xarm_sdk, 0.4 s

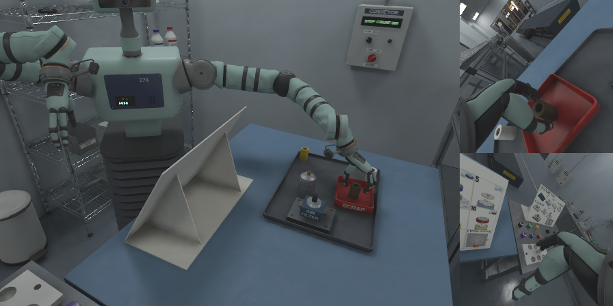R 473 -119 1133, 0 0 -100, 100 0 0, 81, tips 13 -10 103, 18 89 104, 3 89 105. L 493 671 899, 0 0 -100, -61 -79 0, 45, tips 13 -11 105, 20 -68 106, 5 -68 105. Base. Camera 1164 127 1454, -85 17 -50, 19 98 2
right.set_servo_cartesian([473.3, -118.6, 1132.9, -179.8, 0.1, 90.0])
right.set_gripper_position(850)
right.move_thumb(12.6, -10.2, 103.3)
right.move_index(17.8, 89.0, 104.3)
right.move_middle(3.4, 89.5, 105.3)
left.set_servo_cartesian([493.0, 671.1, 898.9, 179.9, 0.1, -37.8])
left.set_gripper_position(475)
left.move_thumb(12.6, -10.5, 104.7)
left.move_index(20.4, -68.3, 105.7)
left.move_middle(4.9, -67.9, 105.5)
base.move(0.0, 0.0, 0.0)

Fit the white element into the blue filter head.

right.set_servo_cartesian([473.2, -118.8, 1133.0, -179.9, 0.1, 90.0])
left.set_servo_cartesian([478.1, 690.4, 942.7, 179.9, 0.1, -37.8])
left.set_gripper_position(476)
left.move_thumb(12.8, -9.9, 104.7)
left.move_index(20.3, -68.5, 105.7)
left.move_middle(4.8, -68.0, 105.4)
